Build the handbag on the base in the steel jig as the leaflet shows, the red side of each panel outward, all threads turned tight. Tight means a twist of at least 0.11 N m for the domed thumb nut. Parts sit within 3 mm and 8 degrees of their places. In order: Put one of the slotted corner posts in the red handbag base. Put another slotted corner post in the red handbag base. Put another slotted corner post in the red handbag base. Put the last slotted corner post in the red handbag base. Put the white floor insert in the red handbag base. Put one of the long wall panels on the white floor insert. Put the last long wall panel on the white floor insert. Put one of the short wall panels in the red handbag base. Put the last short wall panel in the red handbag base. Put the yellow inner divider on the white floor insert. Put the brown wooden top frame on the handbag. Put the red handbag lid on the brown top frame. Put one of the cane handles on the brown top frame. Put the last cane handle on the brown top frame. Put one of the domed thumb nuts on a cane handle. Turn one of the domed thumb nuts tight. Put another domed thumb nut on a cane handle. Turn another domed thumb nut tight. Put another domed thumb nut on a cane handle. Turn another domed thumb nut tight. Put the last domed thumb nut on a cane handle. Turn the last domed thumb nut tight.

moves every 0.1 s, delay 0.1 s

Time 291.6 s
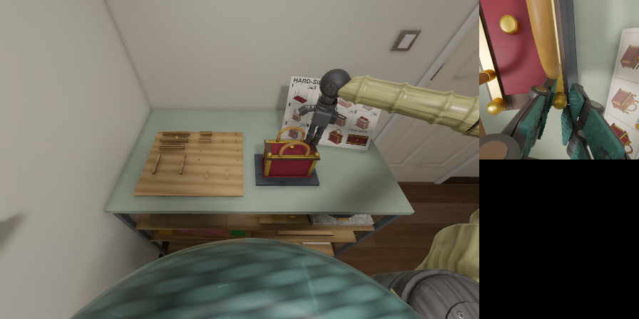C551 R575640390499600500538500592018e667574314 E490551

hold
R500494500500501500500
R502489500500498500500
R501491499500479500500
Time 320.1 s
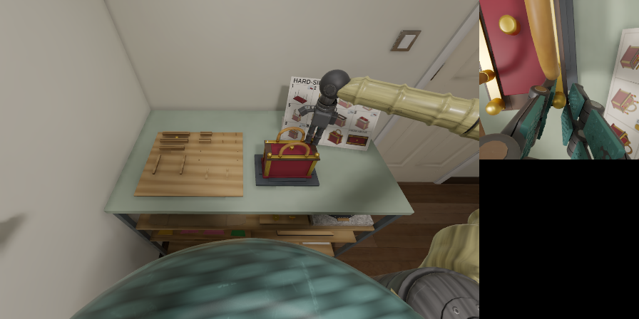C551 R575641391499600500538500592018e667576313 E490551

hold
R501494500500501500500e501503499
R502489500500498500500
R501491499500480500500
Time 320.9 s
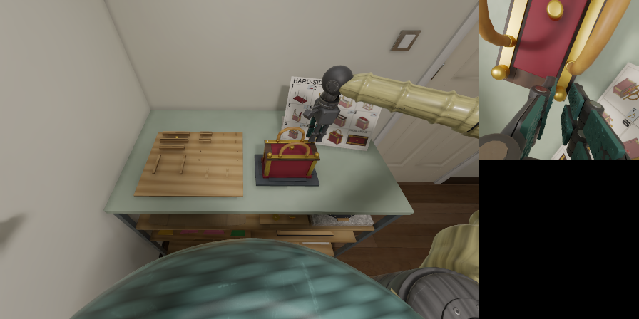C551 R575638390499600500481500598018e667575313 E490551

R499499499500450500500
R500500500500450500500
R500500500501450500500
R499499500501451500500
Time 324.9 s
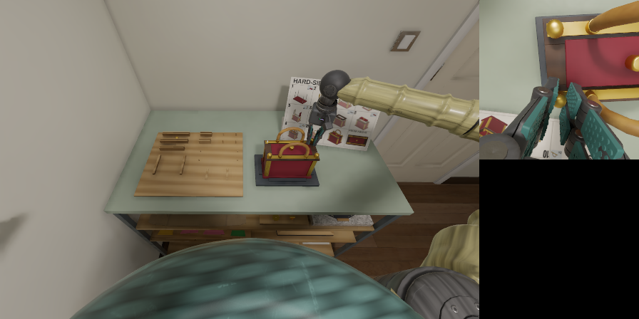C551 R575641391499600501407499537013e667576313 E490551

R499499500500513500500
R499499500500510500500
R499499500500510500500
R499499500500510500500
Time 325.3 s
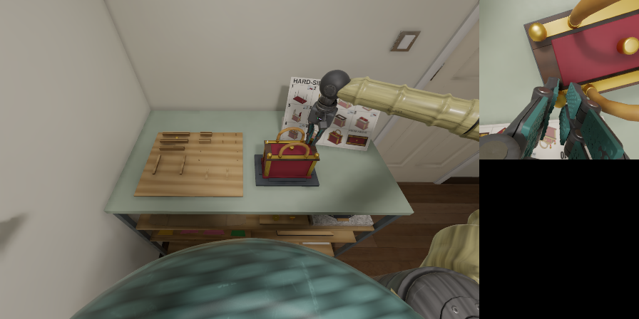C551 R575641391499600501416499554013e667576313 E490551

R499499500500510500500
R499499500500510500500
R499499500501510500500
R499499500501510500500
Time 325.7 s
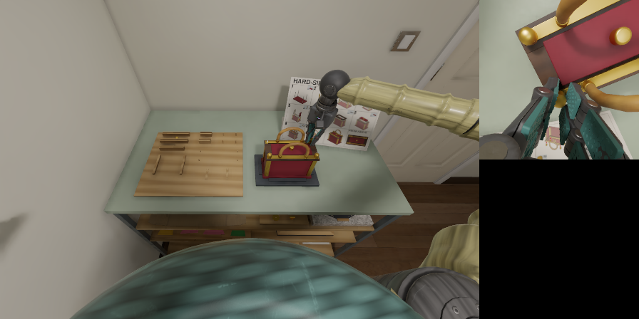C551 R575641390499600501425499566013e667576313 E490551

R499499500500498500500
hold
hold
hold
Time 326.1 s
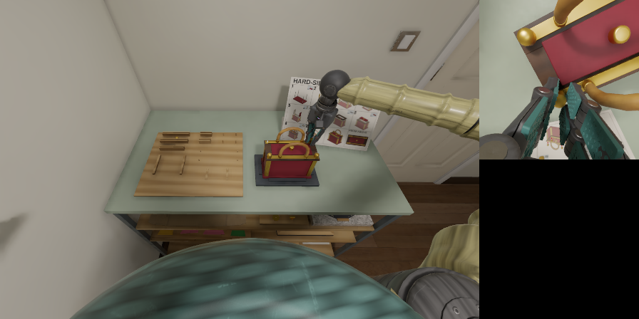C551 R575641391499600501425499566013e667576313 E490551

hold
R499499500500500500510
R499499500500500500505
hold
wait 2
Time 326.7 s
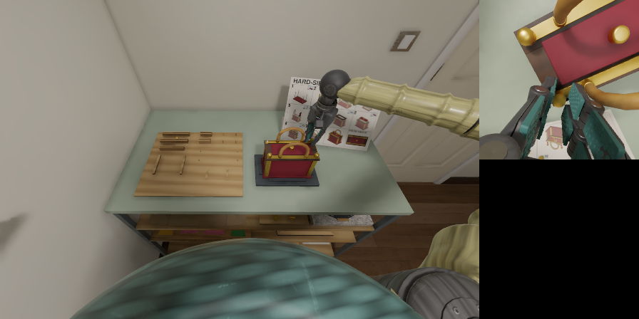C551 R575641391499600501425499566018e667576313 E490551

R500500499
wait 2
R499498500
R499488500
R499476500
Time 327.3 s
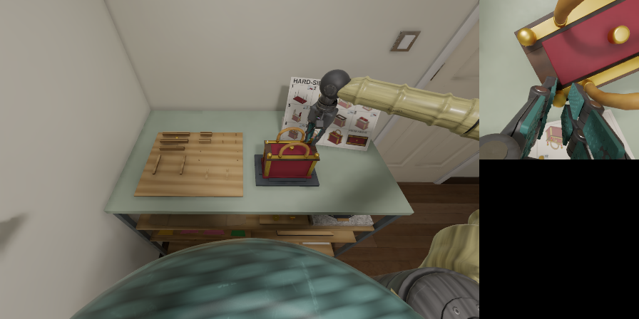C551 R575640390499600501425499566018e667576313 E490551

R499462500
R495453501500498500500
R480453505500492500500e489488516
R463460509499485500526e478490532
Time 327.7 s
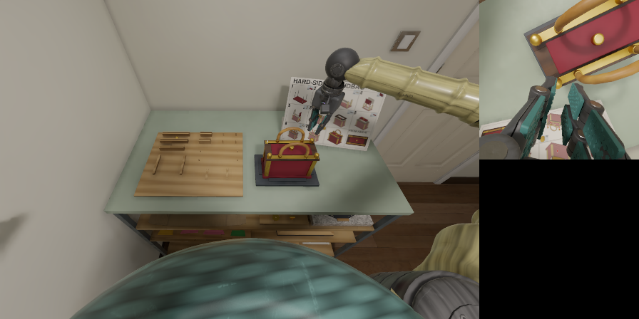C551 R573623391499600501423498564018e667571314 E490551

R448480513499479499500
R439500515500475499500
R436510515500474500500
R437511515500474500500e458500544
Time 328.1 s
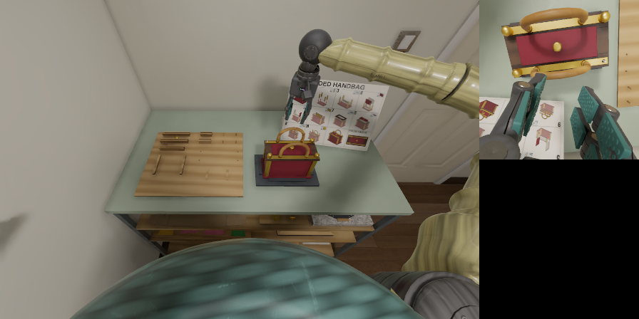C551 R550617397500600500406500535044e654567330 E490551

R437512515500474500500e456504542
R436512515500473501500e454503539
R436512515501473501500e451503537
R437511514501474500500e448504535
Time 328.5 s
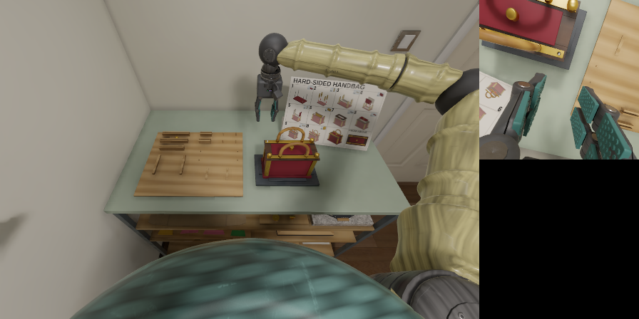C551 R523621403500600500400500495044e634567349 E490551

R437511515501474501500e446503532
R437513515501474501500e447505528
R438512515501474501500e444507526
R438511515501474501500e443508523
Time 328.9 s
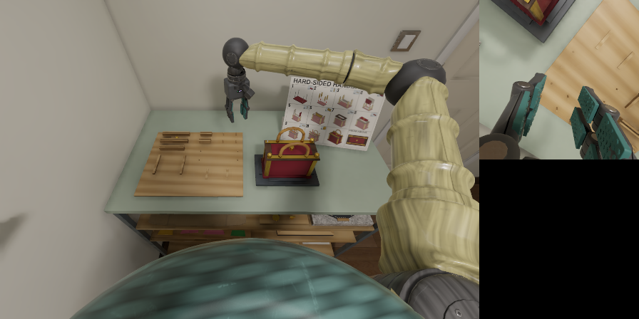C551 R496627410500600500410500457044e610569363 E490551

R437511515501473501500e441506520
R437512515501473500500e439508517
R437512515501474500500
R437512515501474501500
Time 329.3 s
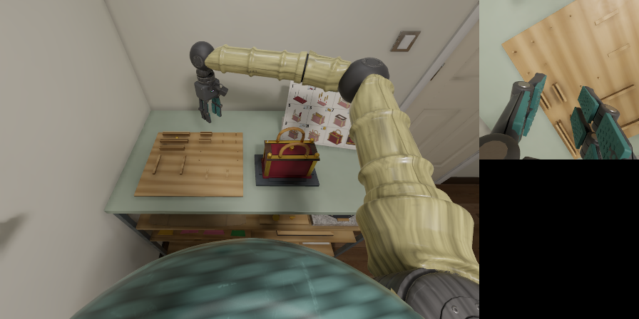C551 R468631416500600499434500425044e584572373 E490551

R438512515501474501500
R438512515501474501500
R439515515501474501500
R441520514502475501500
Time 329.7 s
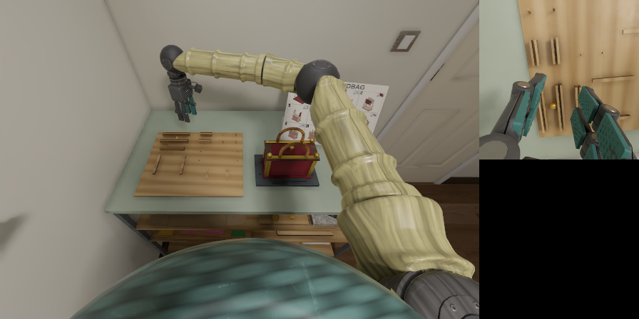C551 R441637423500600499468499405044e555575376 E490551

R451528512502479501500e443519494
R463536509501484500500e456524491
R477539506501490501500
R487538504502494501500
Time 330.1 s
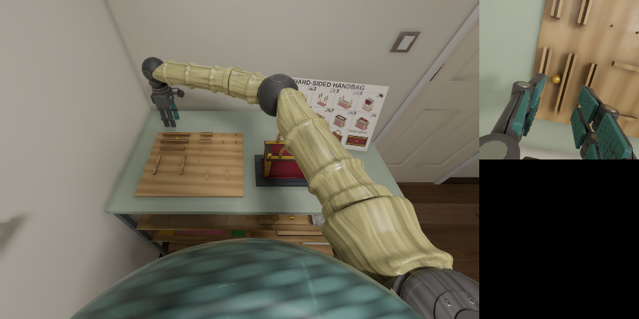C551 R422650427500600498497498400044e529583373 E490551

R494531502
R498524501501499500500
R500516501
R500511500
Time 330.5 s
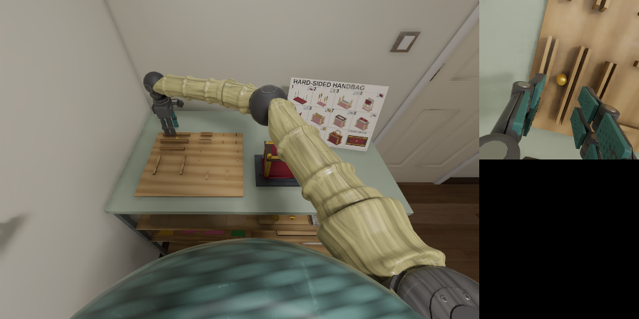C551 R419663428500600499501499400044e523590371 E490551

R501507500
R501504500
R500502500
hold
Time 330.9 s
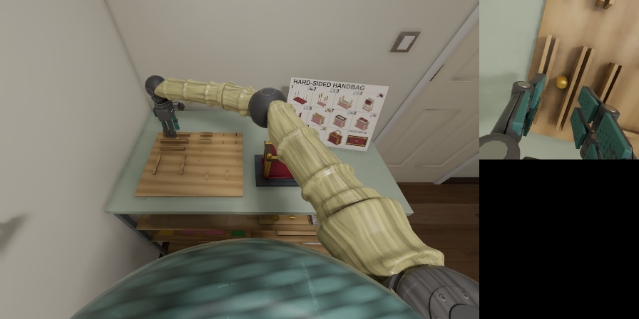C551 R419665428500600500501500400044e523592370 E490551

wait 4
R501500500
hold
hold
hold
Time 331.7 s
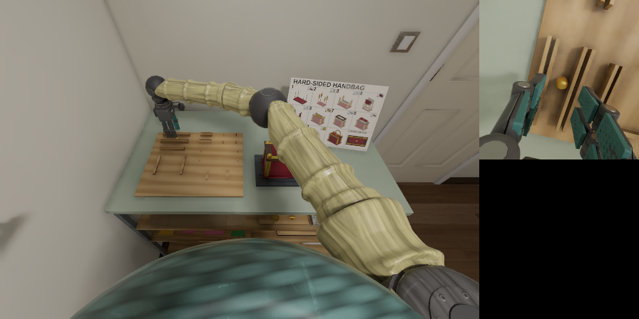C551 R419666428500600500501500400044e523592371 E490551

R492503499500500500460
R485507500500500500460
R483511500500499500460
R484513500
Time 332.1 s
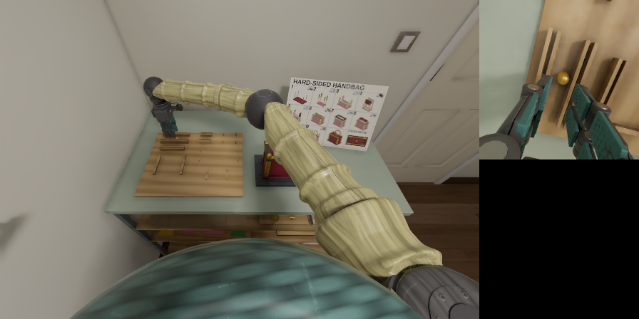C551 R416667428499600500501500400019e519593369 E490551

R491515500501500501500
R498515500
R505513500
R508509500500500500500
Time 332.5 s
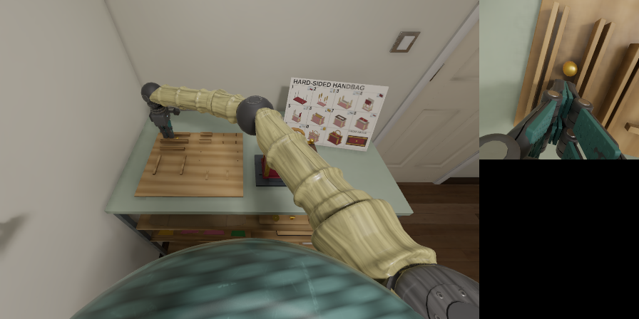C551 R412673429499600500501500400000e514597367 E490551

R512504500
R515501500
R516500500
R516500500
